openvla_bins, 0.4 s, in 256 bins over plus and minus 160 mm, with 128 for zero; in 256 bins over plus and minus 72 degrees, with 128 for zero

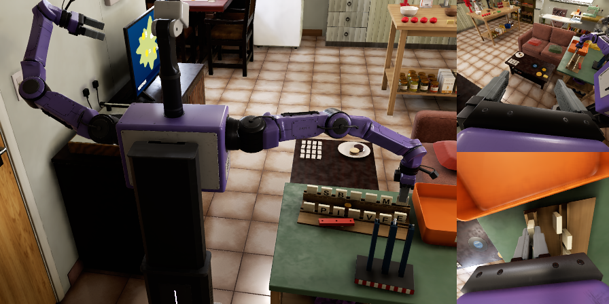R 671 175 1734, 3 85 52, -29 50 -81, 10. L -502 -477 1778, 87 21 44, 23 60 -76, 94. Base. Camera 1148, -3 -86 -52

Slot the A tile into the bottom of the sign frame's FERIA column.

109 104 79 129 162 149 0 128 128 128 128 128 128 255 128 128 128
